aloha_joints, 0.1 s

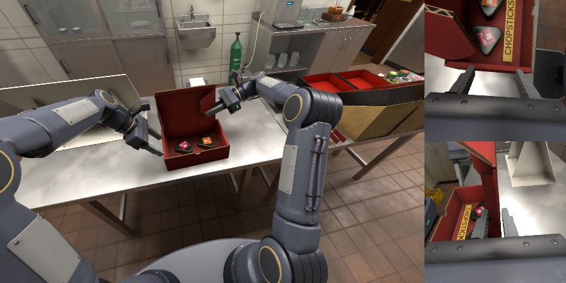R joints 4 43 -9 62 52 92 -109, 574 -126 132, -5 93 -37, 100 5 -2, 22. L joints -29 27 -26 90 25 65 -94, 485 74 84, 2 -52 -86, -100 -3 0, 70. Torso joints 386. Base. Camera 48 -19 548, 65 -16 -74, -23 -97 0
[-0.511, 0.476, -0.462, 1.568, 0.438, 1.141, -1.634, 0.64, 0.068, 0.751, -0.156, 1.089, 0.908, 1.599, -1.901, 0.20, 0.386, 0.000, 0.000, 0.000]

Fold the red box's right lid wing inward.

[-0.512, 0.488, -0.463, 1.583, 0.430, 1.119, -1.638, 0.64, 0.090, 0.739, -0.176, 1.058, 0.894, 1.633, -1.887, 0.50, 0.385, 0.000, 0.000, 0.000]
